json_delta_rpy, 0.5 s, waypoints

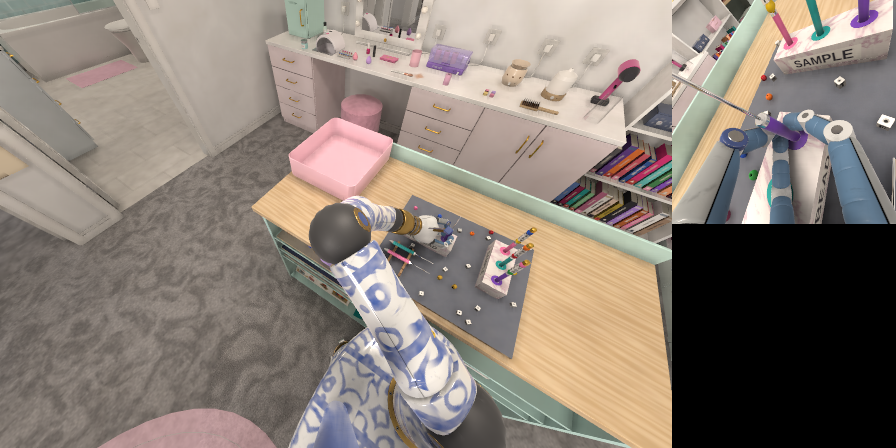R 528 95 71, 55 -68 -49, -60 9 -79, 5, tips 0 -9 147, 16 -2 143, -5 -2 145. Base. Camera -3 189 715, 47 31 -83, 55 -83 0

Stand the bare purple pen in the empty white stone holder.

{"arm": {"position": {"x": 1.4, "y": 0.4, "z": 4.4}, "rotation": {"roll": -0.9, "pitch": 0.3, "yaw": 0.2}, "grip": 0.00, "thumb": {"thumb_x": 0.0, "thumb_y": 7.6, "thumb_z": -2.5}, "index": {"index_x": -5.8, "index_y": 7.0, "index_z": 0.0}, "middle": {"middle_x": 5.8, "middle_y": 1.4, "middle_z": -2.7}}, "base": {"forward": 0.0, "left": -0.1, "turn_left": 0.0}}
